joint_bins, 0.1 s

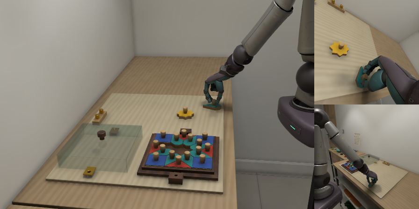R joints -12 12 -48 137 -51 -2 64, 365 -205 50, 0 0 -100, 71 -70 0, 17, tips 15 30 125, 23 62 126, 7 63 125, -10 41 66, -21 39 59. Torso joints 643. Base. Camera 684 1126 626, -6 -92 -40, -100 8 -4

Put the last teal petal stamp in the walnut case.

128 128 128 128 128 128 128 22 128 129 128 128 126 128 128 127 128 128 128 128 128 128 128 128 128 128 128
